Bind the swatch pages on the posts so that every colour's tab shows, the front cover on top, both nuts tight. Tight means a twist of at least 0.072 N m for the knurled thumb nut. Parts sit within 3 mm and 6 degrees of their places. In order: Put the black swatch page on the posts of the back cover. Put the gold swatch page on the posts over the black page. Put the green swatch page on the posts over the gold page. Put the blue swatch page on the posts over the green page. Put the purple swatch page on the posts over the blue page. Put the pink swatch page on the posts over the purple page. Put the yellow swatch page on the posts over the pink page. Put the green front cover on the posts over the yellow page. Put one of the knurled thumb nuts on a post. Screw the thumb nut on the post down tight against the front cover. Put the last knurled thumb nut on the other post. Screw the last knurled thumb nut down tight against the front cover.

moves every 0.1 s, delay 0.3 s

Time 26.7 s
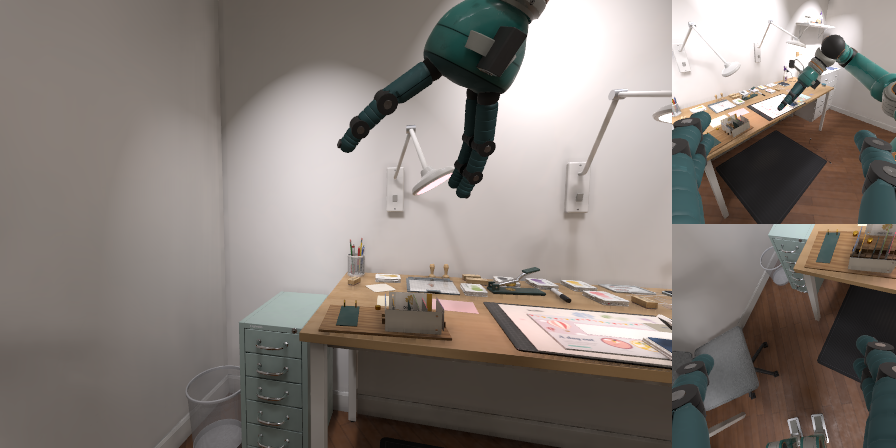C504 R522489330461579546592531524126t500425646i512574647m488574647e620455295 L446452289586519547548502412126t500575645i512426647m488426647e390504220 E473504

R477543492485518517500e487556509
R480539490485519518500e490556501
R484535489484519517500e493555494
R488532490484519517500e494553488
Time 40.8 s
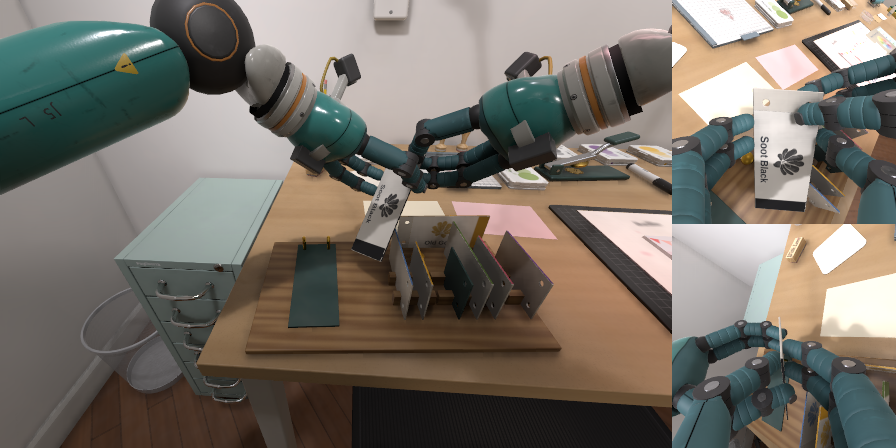C535 R524532329437559551575562522000t500490645i512506647m488506647e617508249 L517537329571564529558469425056t500538646i512466647m488465647e418516266 E499535

Rt500498500i500502500m500502500 Li500503500m500504500
Rt500497500i500504500m500504500 Li500504500
Rt500496500i500505500m500505500
Rt500495500i500507500m500507500
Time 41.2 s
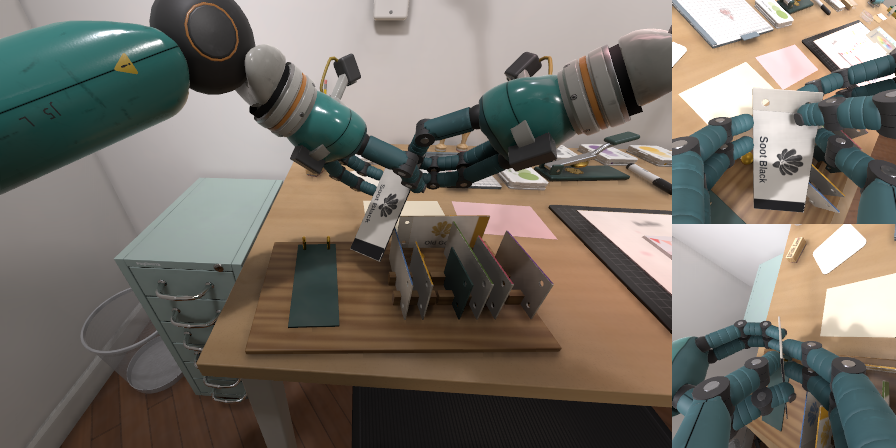C535 R524532329437559551575562522000t500489645i512506647m488507647e617508249 L517537329571564529558469425055t500537645i512465646m488465646e418516266 E499535

Rt500498500m500505500
hold
hold
R501499499i500499500m500499500
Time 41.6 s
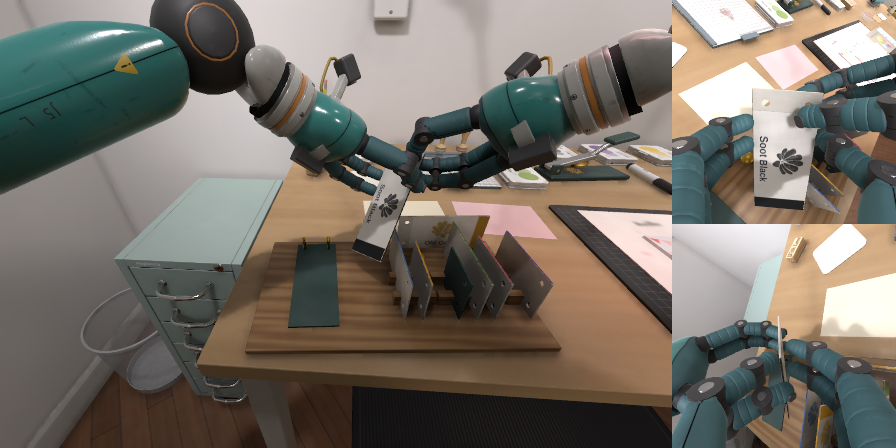C535 R524532329437559551575562522010t500485646i512512647m488512647e617508249 L517537329571564529558469425055t500537645i512465646m488465647e418516266 E499535

R507493494t500504499i500496499m500496499
R514487489498501500500t500502500i500498500m500498500 L499501500499499501500
R519487488488507503500t500503499i500497499m500497499 L494504497494495505500
R520492492477515507500t500500501i500501500m500501500 L488508494489490510500
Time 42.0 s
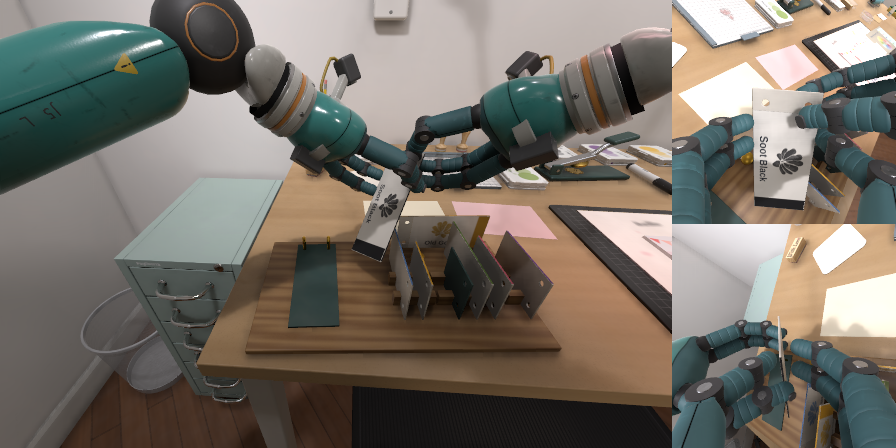C535 R525531328437559551575562522012t500485646i512514647m488514647e617508249 L517537329571564529558469425055t500537645i512465646m488465647e418516266 E499535

R521501500469520510500i500501500m500501500 L483511492485485514500
R523509507465523511500i500501500m500501500 L481513492483483516500
R525513510463524510500 L480513491483482517500
R525515512463525509500 L479512490484481517500e512493509
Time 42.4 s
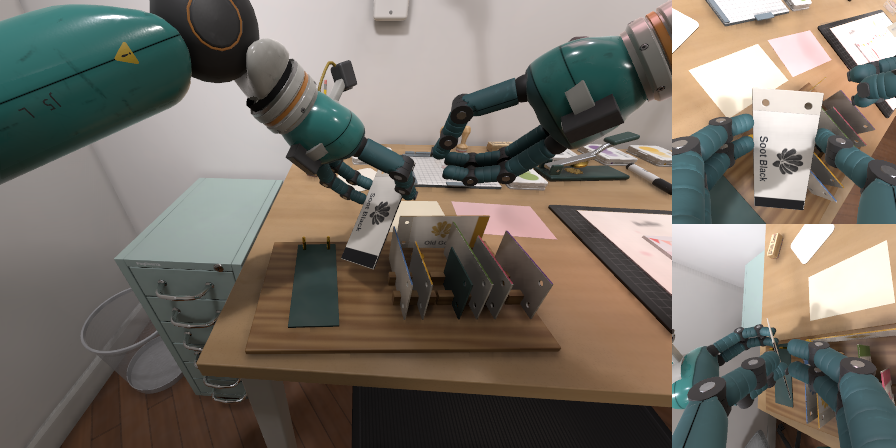C535 R533527324440566546572569496007t500487645i512512646m488512646e622503247 L513539328561574528569468435055t500537645i512465646m488465647e418515268 E499535

R524517513463526508500t500500499 L478511489484480517500e513494508
R522519513463527506500 L477512489485481518500e514494508
R520519512463527504500 L479514490486481518500
R516519510465527503500 L482514492487482517500
